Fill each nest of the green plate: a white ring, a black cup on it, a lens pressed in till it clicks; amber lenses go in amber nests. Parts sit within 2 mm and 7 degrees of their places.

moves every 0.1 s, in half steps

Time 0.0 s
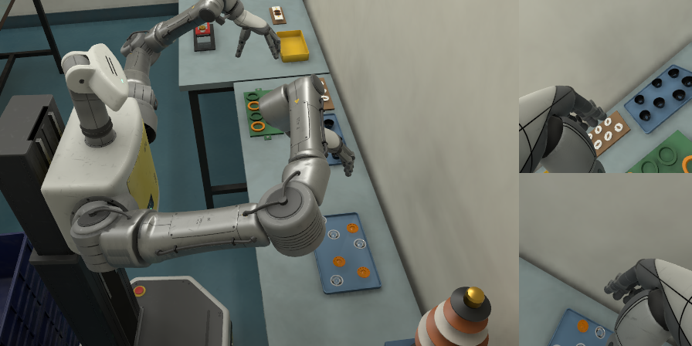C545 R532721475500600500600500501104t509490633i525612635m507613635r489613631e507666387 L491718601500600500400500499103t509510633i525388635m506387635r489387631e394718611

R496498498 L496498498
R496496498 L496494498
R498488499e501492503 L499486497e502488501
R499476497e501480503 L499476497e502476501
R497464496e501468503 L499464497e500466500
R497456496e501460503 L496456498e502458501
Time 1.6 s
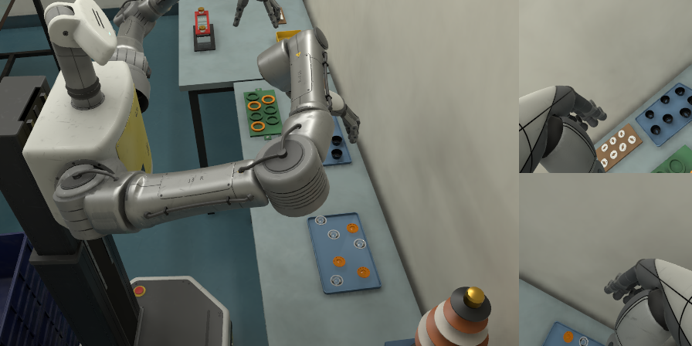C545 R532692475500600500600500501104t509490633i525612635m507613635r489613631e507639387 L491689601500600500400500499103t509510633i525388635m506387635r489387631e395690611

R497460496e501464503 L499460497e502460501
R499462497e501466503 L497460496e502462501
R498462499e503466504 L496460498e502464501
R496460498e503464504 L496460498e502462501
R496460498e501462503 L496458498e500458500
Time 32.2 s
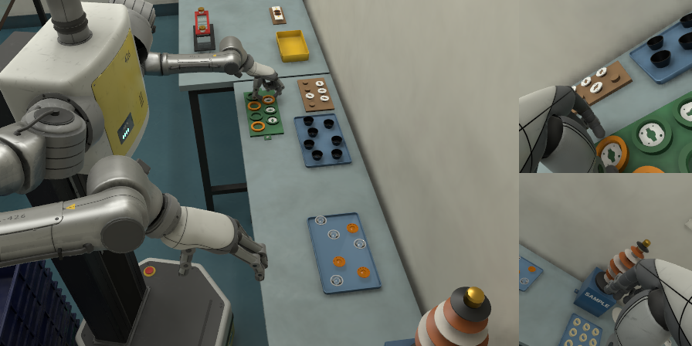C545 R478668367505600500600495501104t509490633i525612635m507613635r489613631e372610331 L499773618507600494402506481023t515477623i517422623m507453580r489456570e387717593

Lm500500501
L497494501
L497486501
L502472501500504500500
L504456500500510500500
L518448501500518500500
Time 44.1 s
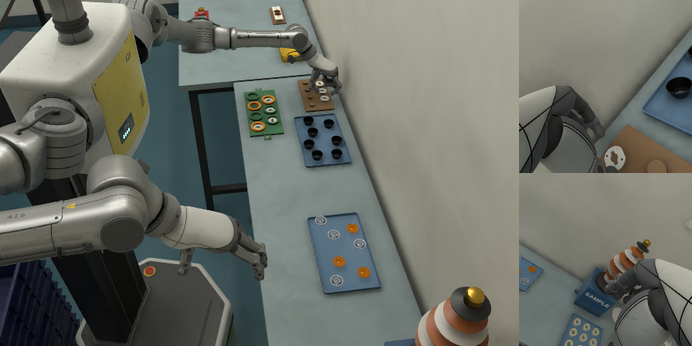C545 R478668367505600500600495501104t509490633i525612635m507613635r489613631e371610331 L550769616503600492405505530023t515477622i517422623m507453580r489456571e443704607

hold
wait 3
L496496498
hold
hold
hold
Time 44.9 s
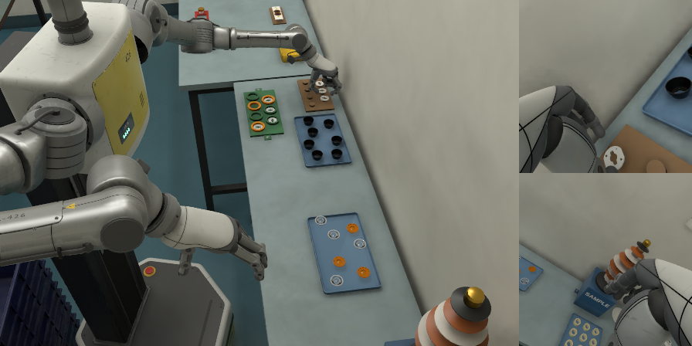C545 R478668367505600500600495501104t509490633i525612635m507613635r489613631e371610331 L550769616503600492405505530023t515477622i517422623m507453580r489456571e442704607

L500512500
L500524500
L500524500
L497514501
L498506499
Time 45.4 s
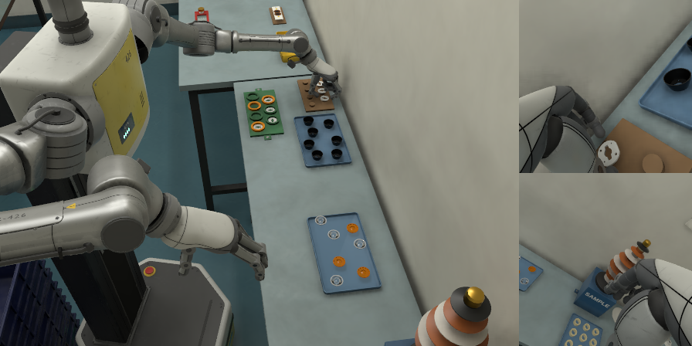C545 R478668367505600500600495501104t509490633i525612635m507613635r489613631e371610331 L550774616503600492405505530023t515477622i517422623m507453580r489456571e444705605

hold
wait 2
Lt500497500i500503500
Lt501495500i500505500
hold
Lt501495500i501505500
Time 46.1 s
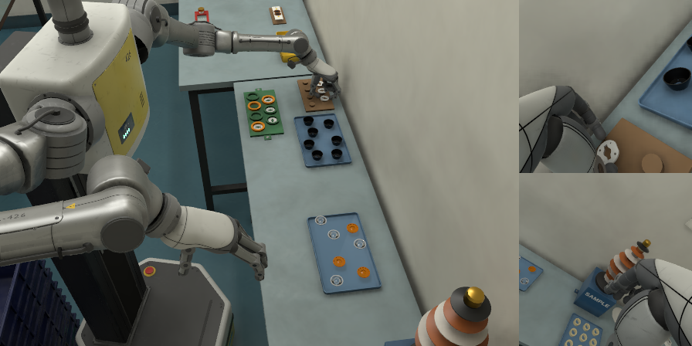C545 R478668367505600500600495501104t509490633i525612635m507613635r489613631e371610331 L550774616503600492405505530017t516473622i517426623m507453580r489456571e444705605

Lt501495500i501505500
Li501505500
Lt501495500i500505500
Lt500499500i500501500
Lt500497499i500503498m500500499r500500499
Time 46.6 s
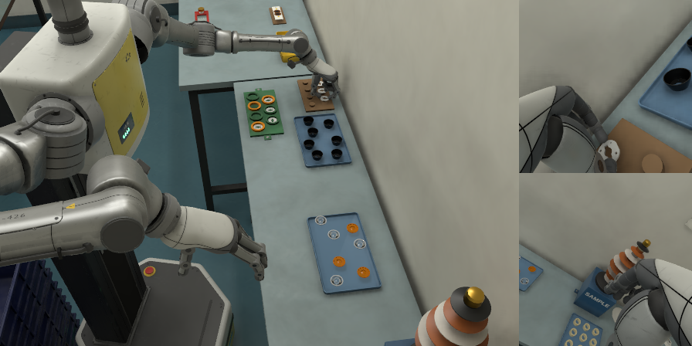C545 R478668367505600500600495501104t509490633i525612635m507613635r489613631e371610331 L550774616503600492405505530011t516469622i518430624m507453580r489456571e444705605

Lt500496498i501505497m500500496r500500497
L498494499t500495499i501506498
L498486499m500500497r500500497
L496472500t500494499m500500497r500500497
L494458499500498500500t500496499i500504499m500500497r500500497
